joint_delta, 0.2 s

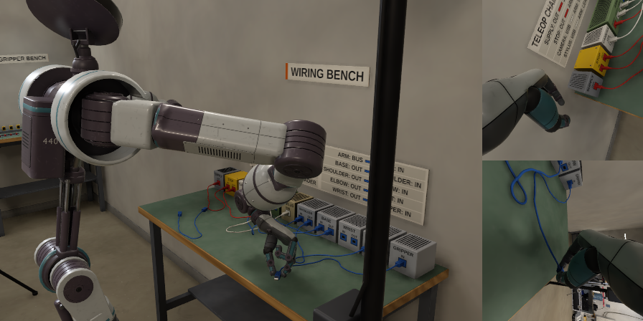R joints 91 47 -124 114 56 -113 114, 434 -376 57, -54 -45 -71, 62 -78 2, 2, tips 21 43 153, 24 75 155, 9 55 80. L joints 83 71 -85 84 80 -37 -26, 757 581 203, 21 32 -92, -83 56 0, 14, tips 21 -34 153, 23 -83 155, 9 -54 93. Torso joints 558. Base. Camera -370 -1276 739, 58 77 -27, 80 -60 -2

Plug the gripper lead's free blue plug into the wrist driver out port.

R531514488519466541458498t501506498i501493498m500499500 L499500499501499500501501t500501500m500500500 B500500500
